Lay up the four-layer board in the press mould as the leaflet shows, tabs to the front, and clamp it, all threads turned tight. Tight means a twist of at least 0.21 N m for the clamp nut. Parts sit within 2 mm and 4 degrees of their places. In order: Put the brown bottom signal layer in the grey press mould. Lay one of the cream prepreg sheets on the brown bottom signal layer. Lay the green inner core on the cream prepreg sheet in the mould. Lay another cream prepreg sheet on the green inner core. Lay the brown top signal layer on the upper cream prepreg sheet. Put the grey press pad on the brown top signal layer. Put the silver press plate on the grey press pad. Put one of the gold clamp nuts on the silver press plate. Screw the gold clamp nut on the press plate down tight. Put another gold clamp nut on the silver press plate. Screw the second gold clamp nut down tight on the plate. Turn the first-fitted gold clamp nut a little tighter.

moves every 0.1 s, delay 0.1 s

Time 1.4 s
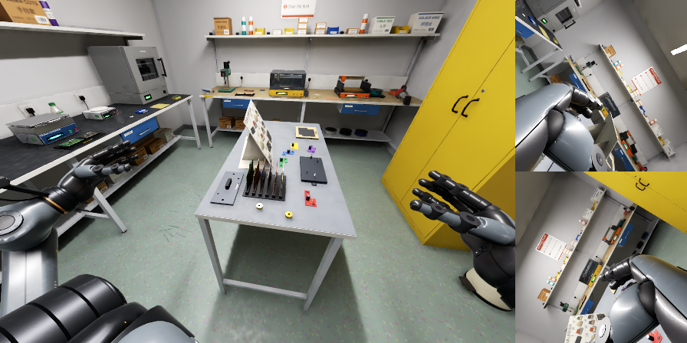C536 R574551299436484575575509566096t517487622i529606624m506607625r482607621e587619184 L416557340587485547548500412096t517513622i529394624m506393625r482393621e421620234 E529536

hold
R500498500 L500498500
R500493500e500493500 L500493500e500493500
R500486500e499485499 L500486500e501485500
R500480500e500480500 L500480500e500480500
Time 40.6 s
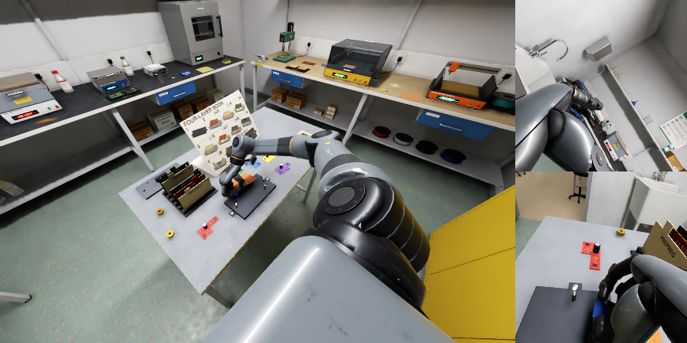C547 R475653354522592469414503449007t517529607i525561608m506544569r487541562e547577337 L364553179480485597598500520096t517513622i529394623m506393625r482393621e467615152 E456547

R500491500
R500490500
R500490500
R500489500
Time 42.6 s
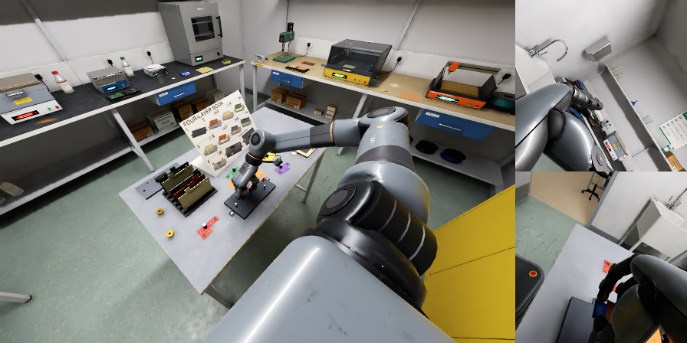C547 R492643342503600495423499436007t517529607i525561608m506544570r487540563e576557329 L364553179480485597598500520096t517513622i529394623m506393625r482393621e467615153 E456547

R506525495502498503500
R501514499
L500500499
R501500500 L500500499
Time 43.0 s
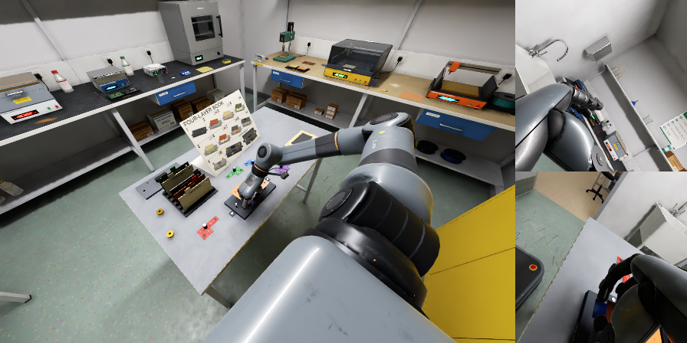C547 R493650340500600497425498434007t517529607i525561608m506544570r487540563e577560328 L364553179480485597598500520096t517513622i529394623m506393625r482393621e467615152 E456547

hold
hold
R500503500
R500506500501501500500
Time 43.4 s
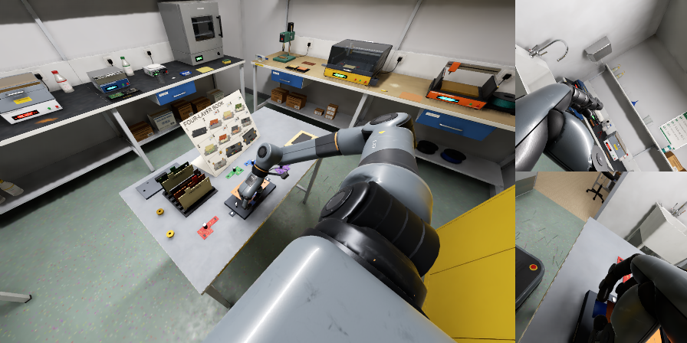C547 R494650341500600497425498434007t517529607i525561608m506544570r487540563e577560328 L364553179480485597598500520096t517513622i529394623m506393625r482393621e467615152 E456547

R500506500
R500506500
R501506499501500499500
R501505500
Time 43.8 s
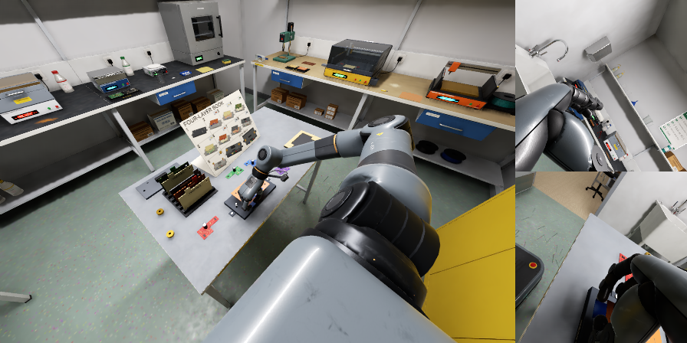C547 R494653341501600498424499435007t517529607i525561608m506544570r487540563e577562328 L364553179480485597598500520096t517513622i529394623m506393625r482393621e467615152 E456547

R500504500
R500505500500501500500
R500505500
R500503500499500499500
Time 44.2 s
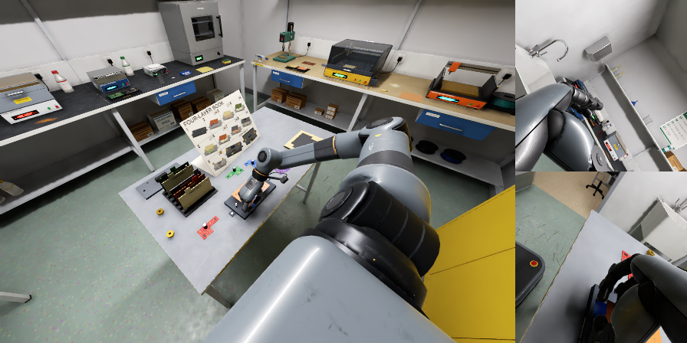C547 R494655341501600498423500436007t517529607i525561608m506544570r487540563e576563328 L364553179480485597598500520096t517513622i529394623m506393625r482393621e467615152 E456547

R500502500498500498500
R499502500498500498500 L500500500
R499502500498500498500
R500502500498500497500
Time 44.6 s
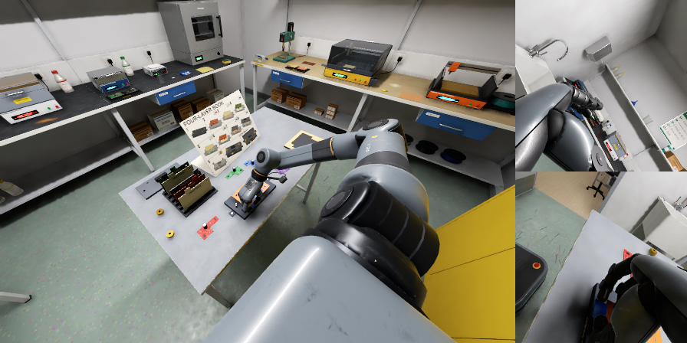C547 R494657341504600495423500436007t517529607i525561609m506544570r487540563e575564329 L364553179480485597598500520096t517513622i529394623m506393625r482393621e467615152 E456547

R500502500498500497500
R500502500498500498500
hold
hold
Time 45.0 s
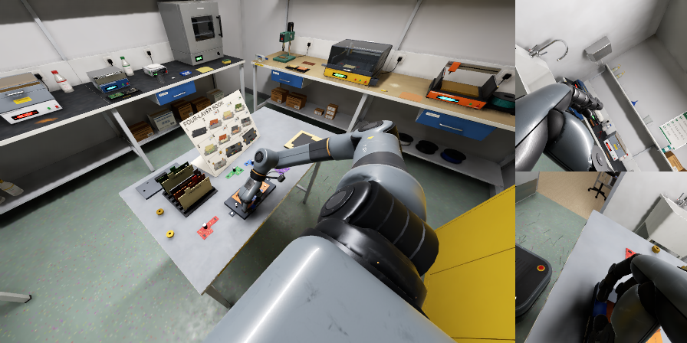C547 R494657341507599493424501436007t517529607i525561609m506544570r487540563e573566330 L364553179480485597598500520096t517513622i529394623m506393625r482393621e467615152 E456547

R499502500
R499504500500500501500
R499505500500501502500
R499505500499501503500
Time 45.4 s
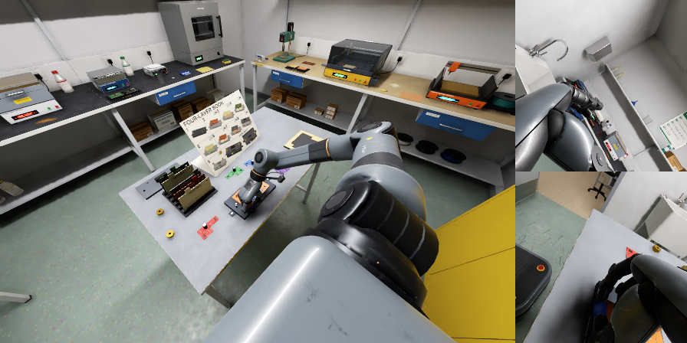C547 R494659341506600493423500436007t517530606i525562609m506544570r487540563e573567329 L364553179480485597598500520096t517513622i529394623m506393625r482393621e467615152 E456547

R499505499499501503500
R498505499
hold
R497501498499500501500 L499500499
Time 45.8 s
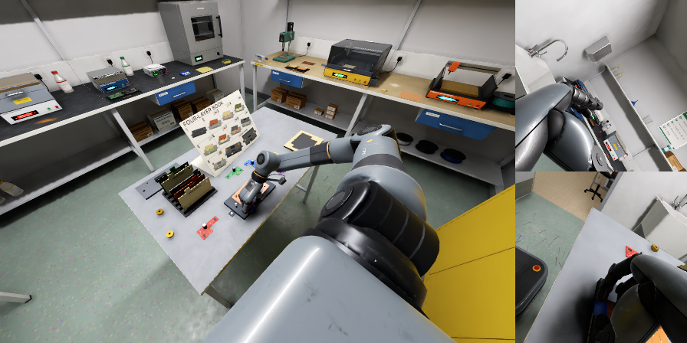C547 R494660341503600492423498437006t517530605i525562610m506544570r487540563e573568329 L364552179480485597598500520096t517513622i529394623m506393625r482393621e467615152 E456547

hold
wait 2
Ri500499499 L499501500
Rt500499500i500501500
Rt500498500i500502500
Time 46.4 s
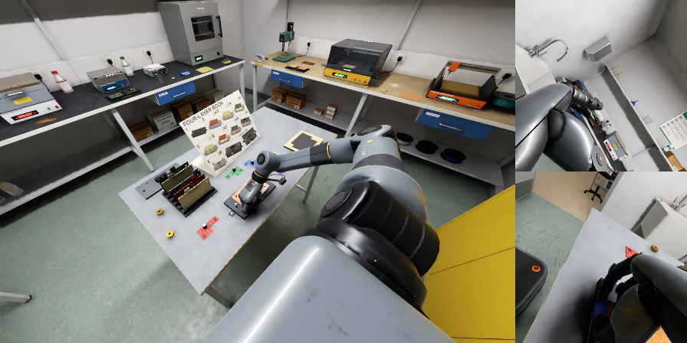C547 R494660341503600492423497436007t517530605i525562610m506544570r487540563e573568329 L364552179480485597598500520096t517513622i529394623m506393625r482393621e467615152 E456547

Rt500497500i500503500
R498500499t500498500i500503500
Rt500495501i501507499m500500501r500500501 L499500500
Rt500491501i501508499m500500503r500500502
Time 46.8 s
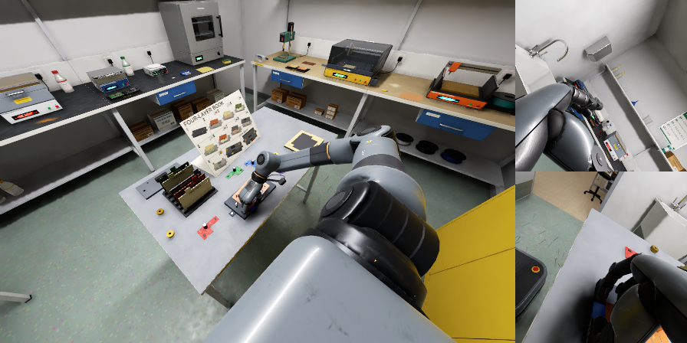C547 R493660341502600491423497437013t517526606i526566610m506544570r487540563e573568329 L364553179480485597598500520096t517513622i529394623m506393625r482393621e467615152 E456547

R500500500t500490501m500500503r500500503
Rt500494501m500500503r500500503
Rt500500501m500500502
Rt500503501
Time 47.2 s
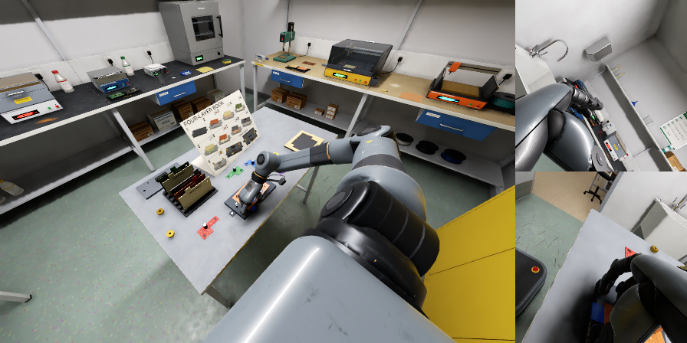C547 R493660341502600491423496437024t517517607i526572609m506544574r487540566e573568329 L364553179480485597598500520096t517513622i529394623m506393625r482393621e467615152 E456547

Rt500503500m500500501
hold
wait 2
R500498500
R500490500
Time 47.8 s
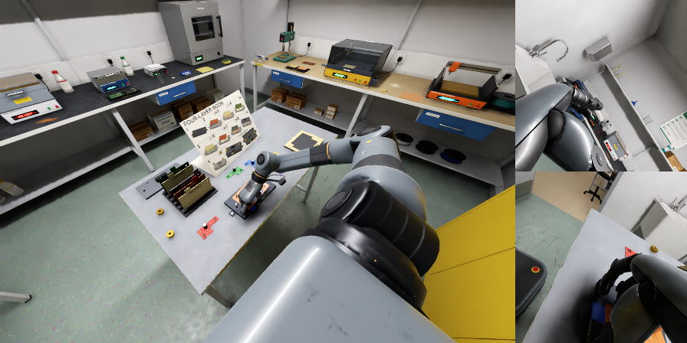C547 R493660341503600491423496437022t517520607i526572609m506544575r487540566e574568329 L364553179480485597598500520096t517513622i529394623m506393625r482393621e467615152 E456547

R501481499
R502477499
R501476498
R501477498
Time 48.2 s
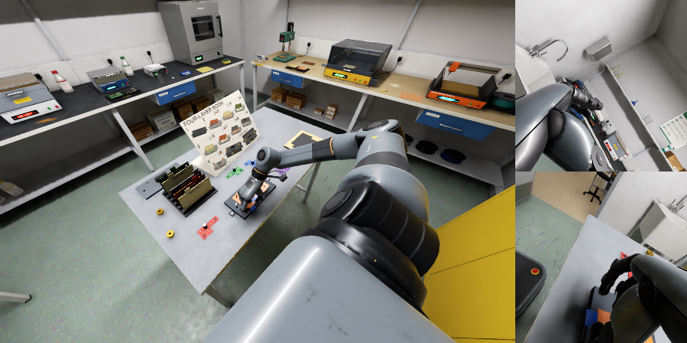C547 R494652340502600492423497437022t517520607i526572609m506544575r487540566e576562329 L364553179480485597598500520096t517513622i529394623m506393625r482393621e467615152 E456547

R501480499
R501488500
hold
hold
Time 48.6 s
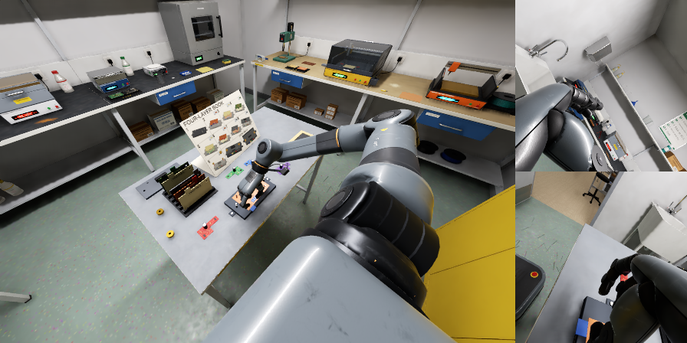C547 R494645340503600492423497436022t517520607i526572609m506544575r487540566e577558328 L364553179480485597598500520096t517513622i529394623m506393625r482393621e467615152 E456547

hold
Rt502514501i499494502m500498503r500498495
Rt501520500m500502507
Rt501520500i499494502m500502507r500498495
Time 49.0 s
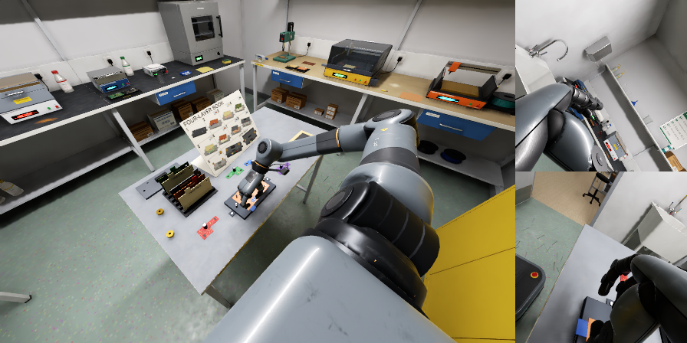C547 R494645340503600491423496436009t519530609i526568611m506543578r487539563e577558328 L364553179480485597598500520096t517513622i529394623m506393625r482393621e467615152 E456547

Rt502519499i499494502m500502507r500499496
Rt502515499i499494502m500500505
Rt502510500i500494501m500499504
Rt500504503i499494501m500499504
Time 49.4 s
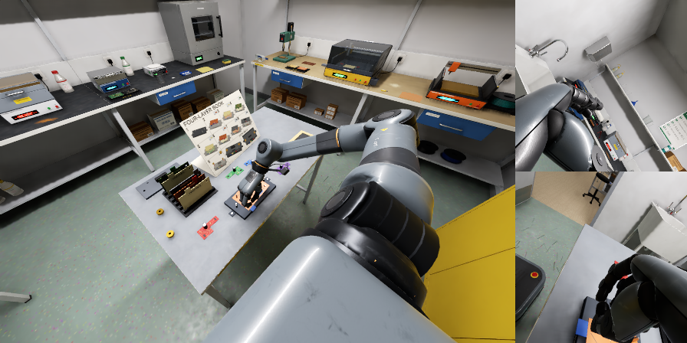C547 R494645340503600491423497436000t520549608i525562613m506545585r487538559e577558328 L364553179480485597598500520096t517513622i529394623m506393625r482393621e467615152 E456547

Rt499500505i499494501m500499504
Rt499499506i499494501m500499504
Rt499499506i499494501m500499504
Rt499498505i499493501m500499504
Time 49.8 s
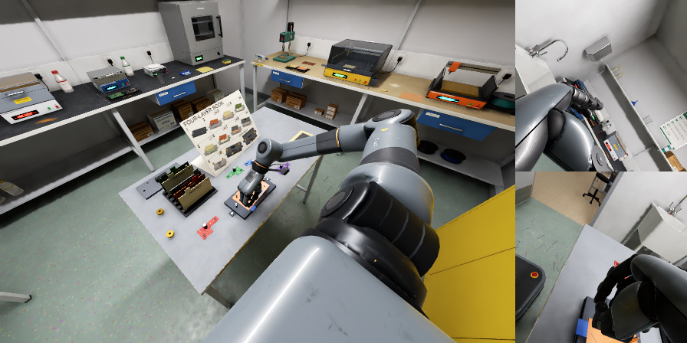C547 R494645340503600491423497436000t519548615i525560617m506543590r487538559e577558328 L364553179480485597598500520096t517513622i529394623m506393625r482393621e467615152 E456547

Rm500500504
R499500502500501501500t500498503i500493500m500500504
R497500509500506503500i499493500m500500504
R495500517499511505500t500498502m500500504
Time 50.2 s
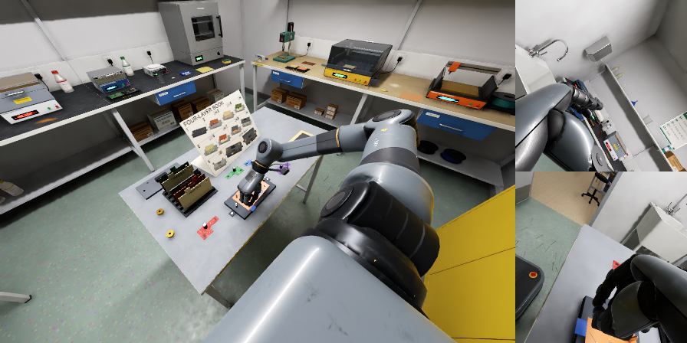C547 R493645342500600491421495439000t518544619i524556619m506543595r487538559e578558328 L364553179480485597598500520096t517513622i529394623m506393625r482393621e467615152 E456547

R494500525498517508500t499497503i499493500m500500504
R494499529498521510500t499496503m500500504
R497499528499522511500t499497503i499494500m500500504
R500500526500524512500i500497500m500501504
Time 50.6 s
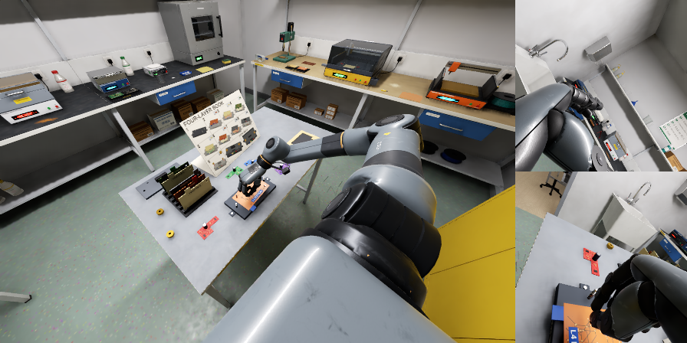C547 R491645353484598490408481465000t517538623i524551620m506543600r487538559e581560325 L364553179480485597598500520096t517513622i529394623m506393625r482393621e467615152 E456547

R504500521500524513500i500499501m500501505
R507500517500524513500i500501502
R511500513501524512500i500502502m500501504
R514501508502524512500i500503502m500501504
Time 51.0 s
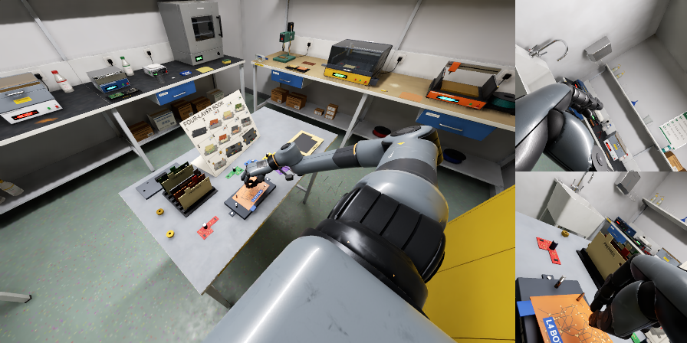C547 R493645362464593499407464500000t517538624i524552623m506544605r487538559e590564317 L364553179480485597598500520096t517513622i529394623m506393625r482393621e467615152 E456547

R516501504502524512500i500504502m500501504
R517502502503522510500m500501504
R515506500503516507500m500502504
R510511499502510505500m500502504
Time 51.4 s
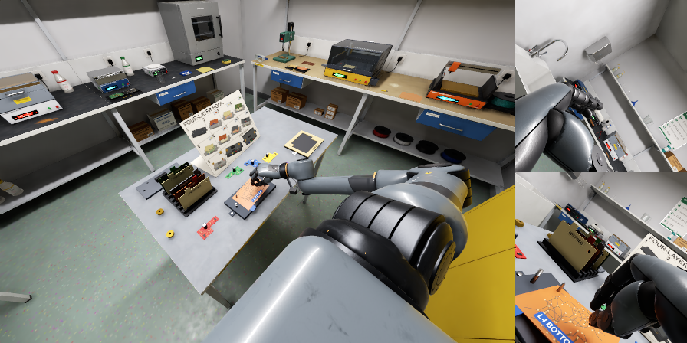C547 R499646364453587515417450526000t517538624i524555625m506545609r487538559e599577299 L364553179480485597598500520096t517513622i529394623m506393625r482393621e467615152 E456547

R504509500m500502504
Rm500502504
Rm500502504
Rm500502504
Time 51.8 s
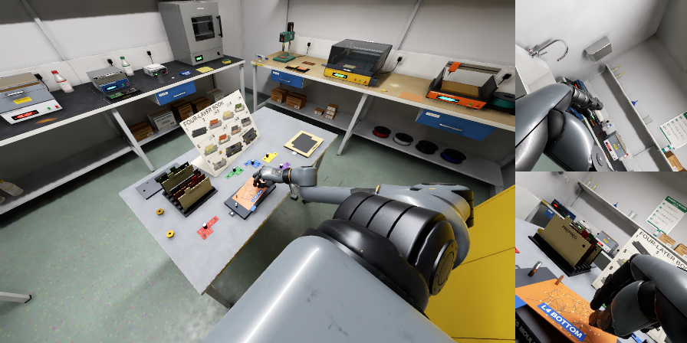C547 R501648364451586518419448529000t517538624i524555625m506547614r487538559e599580295 L364553179480485597598500520096t517513622i529394623m506393625r482393621e467615152 E456547

Rm500502504
Rm500503504
R499502500m500503504
R498506501m500503504
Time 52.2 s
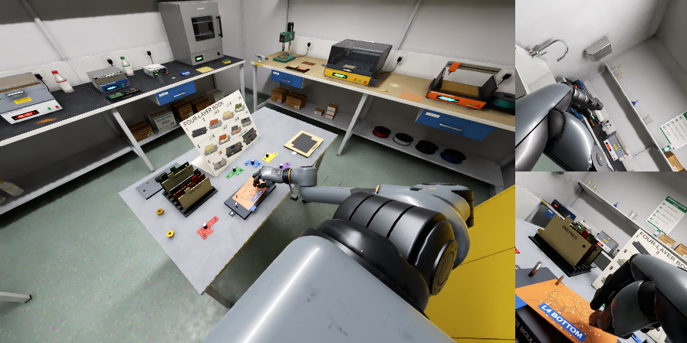C547 R501648364451586518419448529000t517538624i524555625m506551619r487538559e599581295 L364553179480485597598500520096t517513622i529394623m506393625r482393621e467615152 E456547

R498508501499501500500m500503504
R497508501m500503503
R498508501m500502502
R498508500
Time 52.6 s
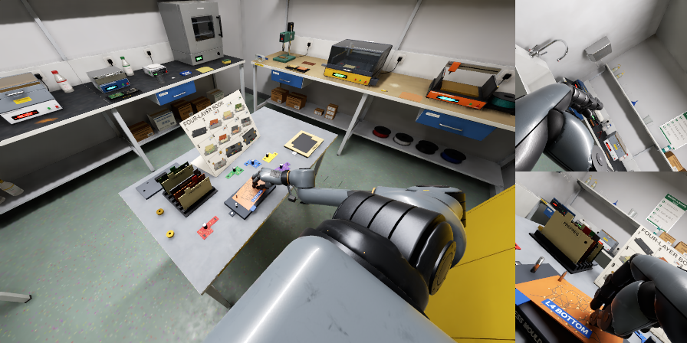C547 R499651365451586517420448530000t517541623i524555625m506554624r487538559e597583296 L364553179480485597598500520096t517513622i529394623m506393625r482393621e467615152 E456547

R498508500t499496500m500501501
Rt499491501
Rt498486502i500499500
Rt498481503
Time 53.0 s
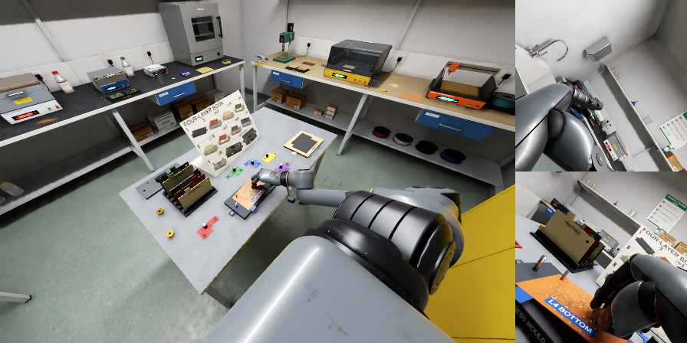C547 R499652365451585517420448530000t517543621i524556625m506555625r487538559e597584296 L364553179480485597598500520096t517513622i529394623m506393625r482393621e467615153 E456547

Rt497478505
R501500501t497476505
R502491501t498480505
R503482501t498481504
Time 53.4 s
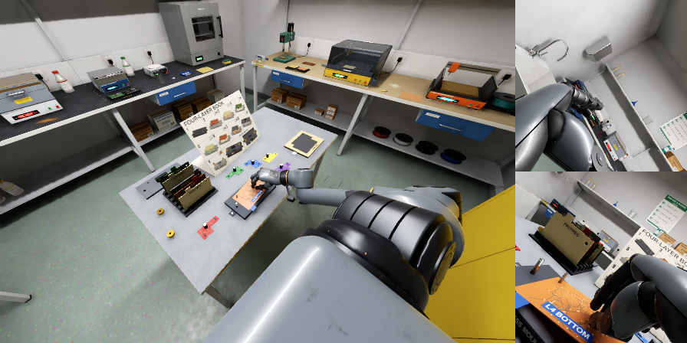C547 R499650365451586517420448530007t517531625i524555625m506555625r487538559e598583296 L364553179480485597598500520096t517513622i529394623m506393625r482393621e467615152 E456547

R502475501t498491502
R500473500t500509499
R500476499
R499484500
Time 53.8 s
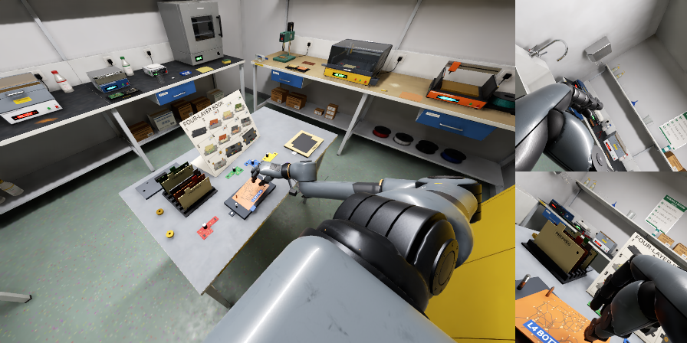C547 R499639364452586517420449530010t515529626i524555625m506555625r487538559e601575296 L364552179480485597598500520096t517513622i529394623m506393625r482393621e467615152 E456547

R499493500t501508498
Rt501507498
Rt501506498
hold
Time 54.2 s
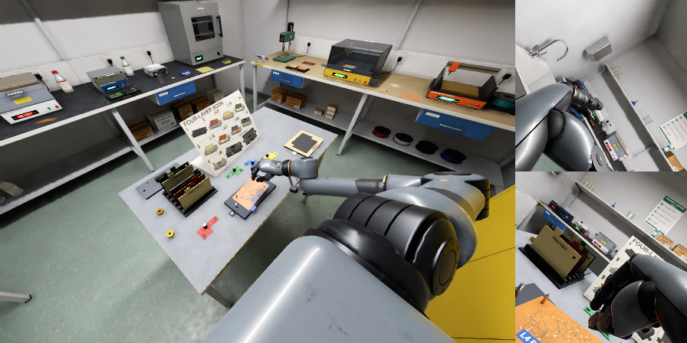C547 R499637364452586517420449530001t516537624i524555625m506555625r487538559e601573296 L364552179480485597598500520096t517513622i529394623m506393625r482393621e467615152 E456547

R500500500t501458500i505549499m500485475r500502508
Rt501455500i505548499m500489450
Rt501462499
Rt500478496i501515497
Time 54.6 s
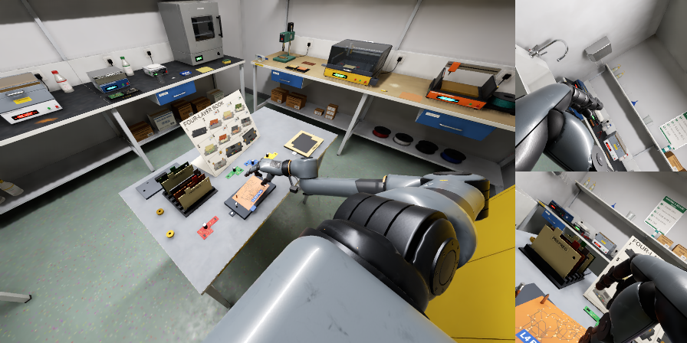C547 R499637365452586517420449530056t517499625i528600625m506542580r487540566e601574296 L364553179480485597598500520096t517513622i529394623m506393625r482393621e467615152 E456547

Rt499488497
hold
Rt500497499
hold
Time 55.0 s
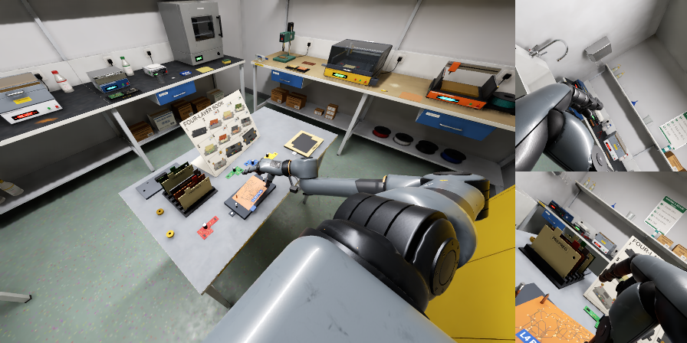C547 R499637365452586517420449530071t517487622i529605624m506544575r487540567e601574296 L364553179480485597598500520096t517513622i529394623m506393625r482393621e467615152 E456547

hold
R499501497500492497500t500505501i499490501
R498502493501484494500t500510501i499485501
R496504490501476491500t500512501i499486499
R495506486501470488500t500512498i499488492
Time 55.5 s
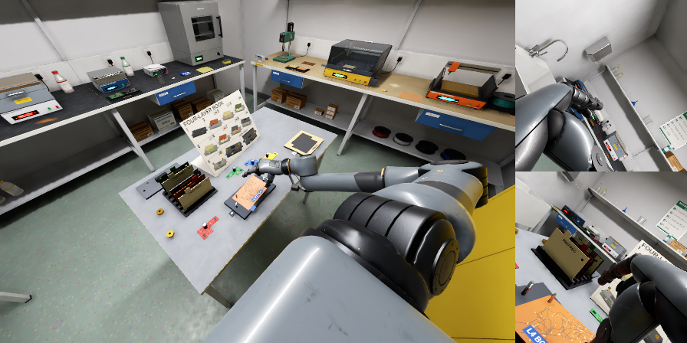C547 R498638362454588511413453515058t517494623i528593625m506544575r487540567e598564307 L364553179480485597598500520096t517513622i529394623m506393625r482393621e467615152 E456547

R495506483502467485500t500512493i499488485
R495506481503468484500t500514485i499489486e473482532
R495506478504468482500t500512486i499490491e476494525 Le499501498
R494508474506468481500t500511490i500496497
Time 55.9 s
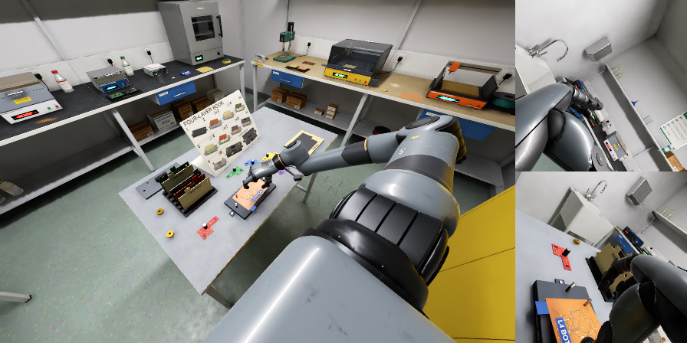C547 R496641353474596497408474469033t517511614i527578610m506544575r487540567e587555321 L364552179480485597598500520096t517513622i529394623m506393625r482393621e467615151 E456547

R493509472508470481500t500507497i500496500
R492511473508475482500i500497500
R494516481506484488500t500501500i500498500
R496519490503492494500t501507498i500493497m500500498r500500498
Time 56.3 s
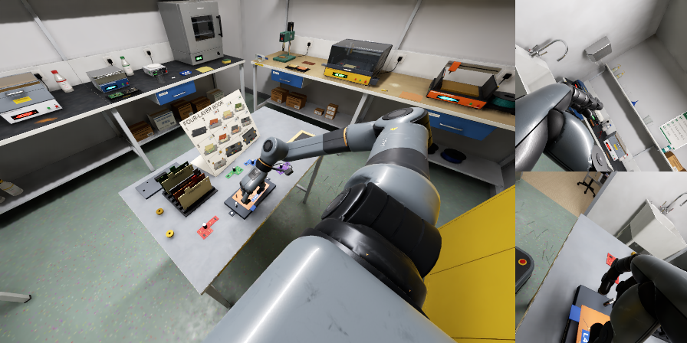C547 R494646342500600504425503433022t517520608i526572609m506544575r487540567e578557328 L364552179480485597598500520096t517513622i529394623m506393625r482393621e467615152 E456547

R499513496501497498500t500502500i500499500m500499500r500501500
R500504499t500504499i499495499m500500499r500500499
Rt499498501i500502502m500500501r500500501
Ri500502501m500500501
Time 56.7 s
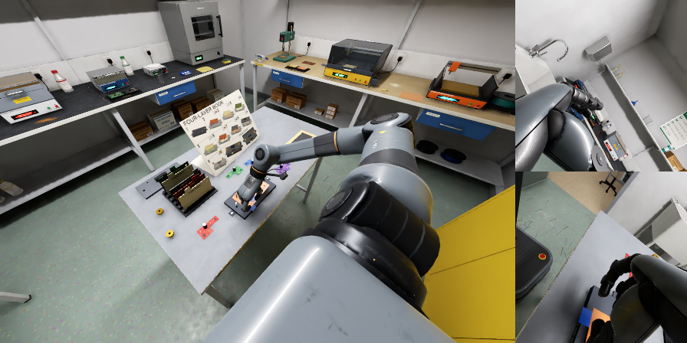C547 R494651341504600506429507430016t518523607i526568608m506544574r487540566e577560328 L364552179480485597598500520096t517513622i529394623m506393625r482393621e467615152 E456547

hold
Rt500499500
R500504500
R500512501
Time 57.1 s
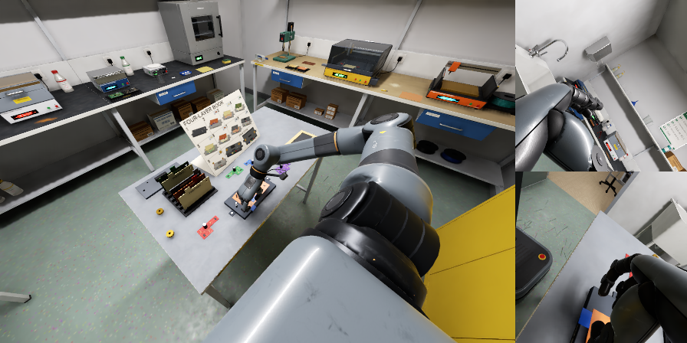C547 R494651341503600506429507430019t517522608i526571609m506544575r487540567e577560328 L364552179480485597598500520096t517513622i529394623m506393625r482393621e467615152 E456547

R500516501
R500515501
R500513500
R501512500
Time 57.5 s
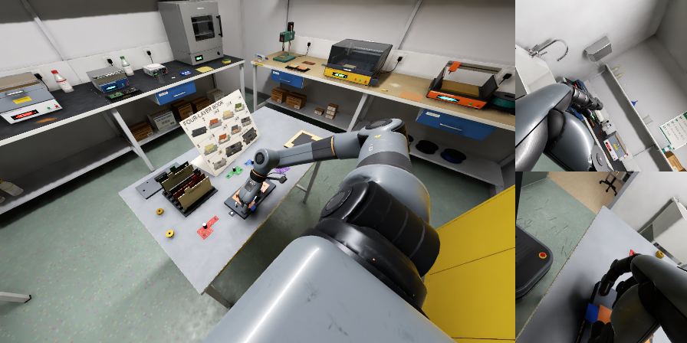C547 R494657341503600506428506430019t517522607i526571609m506544575r487540567e576565328 L364552179480485597598500520096t517513622i529394623m506393625r482393621e467615152 E456547

R500508500
R500503500
hold
hold
